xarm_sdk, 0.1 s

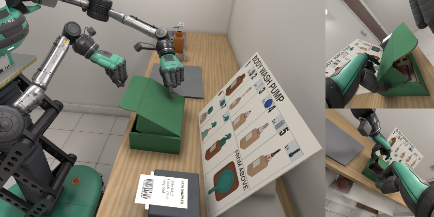R 408 53 122, 20 -1 -98, 98 -3 20, 0, tips 15 40 123, 18 51 125, 6 44 68, -10 42 61, -22 41 55. L 581 63 96, 17 -37 -92, -25 88 -40, 47, tips 15 -5 124, 15 -89 125, 6 -44 75, -10 -40 66, -21 -39 59. Base. Camera 611 -642 535, -6 81 -59, 99 10 4
right.set_servo_cartesian([408.1, 53.1, 121.6, 168.4, 0.5, 88.2])
right.set_gripper_position(0)
right.move_thumb(14.7, 39.9, 123.4)
right.move_index(17.9, 51.4, 125.3)
right.move_middle(6.3, 43.8, 67.7)
right.move_ring(-9.8, 41.7, 60.7)
right.move_little(-21.6, 40.5, 54.6)
left.set_servo_cartesian([581.1, 63.1, 96.1, -156.4, 3.1, -162.9])
left.set_gripper_position(415)
left.move_thumb(15.1, -4.7, 124.3)
left.move_index(15.3, -89.3, 125.5)
left.move_middle(6.4, -43.9, 74.5)
left.move_ring(-9.9, -39.6, 66.3)
left.move_little(-21.2, -38.5, 59.2)
base.move(0.0, 0.0, 0.0)

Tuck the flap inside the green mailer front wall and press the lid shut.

right.set_servo_cartesian([411.2, 54.1, 132.1, 173.5, 0.3, 88.2])
right.move_thumb(14.8, 42.9, 122.7)
right.move_index(17.4, 48.4, 124.7)
right.move_middle(6.4, 43.8, 67.8)
right.move_ring(-9.8, 41.7, 60.9)
right.move_little(-21.5, 40.5, 54.5)
left.set_servo_cartesian([580.5, 62.2, 90.8, -156.0, 2.9, -162.9])
left.set_gripper_position(438)
left.move_thumb(15.9, -2.0, 124.3)
left.move_index(15.6, -88.7, 125.4)
left.move_middle(6.4, -43.9, 74.6)
left.move_ring(-9.9, -39.5, 65.9)
left.move_little(-20.5, -38.7, 58.5)
base.move(0.0, 0.1, 0.0)
